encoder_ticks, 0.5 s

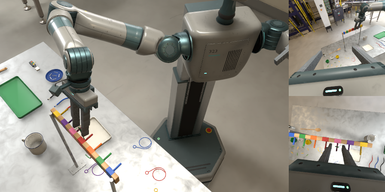R joints 36 115 -17 115 -76 88 73, 388 -612 1305, 25 -17 -95, -82 -55 -12, 42. L joints 96 26 -29 115 -83 89 21, 480 15 1548, 32 -82 -47, -94 -31 -10, 128. Torso joints 809. Camera 889 -480 2076, -61 11 -79, 18 98 0
2456,3353,1859,3361,1183,3053,2876,42,3144,2348,1723,3354,1105,3057,2283,128,809

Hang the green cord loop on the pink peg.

2440,3378,1914,3344,1223,3083,2868,42,3144,2348,1723,3355,1105,3057,2283,128,809
